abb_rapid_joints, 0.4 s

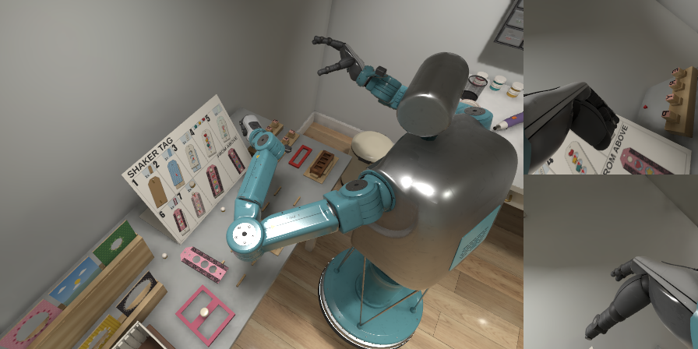R joints 85 9 -54 131 -8 -86 128, 502 58 422, 52 85 5, 80 -51 33, 96, tips 15 -12 123, 21 106 124, 4 106 125. L joints 71 74 -51 131 33 -56 45, 578 289 165, 53 8 -84, -82 30 -49, 0, tips 22 -44 80, 17 -48 125, 6 -44 74. Torso joints 181. Base. Camera -120 711 975, 50 -36 -79, -58 -82 0
T_ROB_R: MoveAbsJ [84.8,8.8,-53.6,130.7,-7.6,-85.5,128.4], vmax, fine, tool0;
T_ROB_R: g_MoveTo 96.0;
T_ROB_R: Set_thumb [15.0,-11.9,123.1];
T_ROB_R: Set_index [21.2,105.6,124.3];
T_ROB_R: Set_middle [4.0,106.1,125.3];
T_ROB_L: MoveAbsJ [70.5,73.7,-51.3,130.9,33.0,-56.1,45.0], vmax, fine, tool0;
T_ROB_L: g_MoveTo 0.0;
T_ROB_L: Set_thumb [21.5,-44.5,80.2];
T_ROB_L: Set_index [17.5,-48.1,124.7];
T_ROB_L: Set_middle [6.0,-43.5,74.3];
Set_torso [180.9];
Set_base [0.0,0.0,0.0];

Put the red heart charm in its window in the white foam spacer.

T_ROB_R: MoveAbsJ [84.7,8.9,-53.6,130.8,-7.7,-85.4,128.5], vmax, fine, tool0;
T_ROB_L: MoveAbsJ [76.7,51.1,-55.3,116.6,20.5,-76.7,53.3], vmax, fine, tool0;
T_ROB_L: Set_thumb [21.8,-44.7,80.9];
T_ROB_L: Set_index [17.5,-47.9,124.7];
T_ROB_L: Set_middle [6.0,-43.2,74.3];
Set_base [-0.1,0.0,0.0];
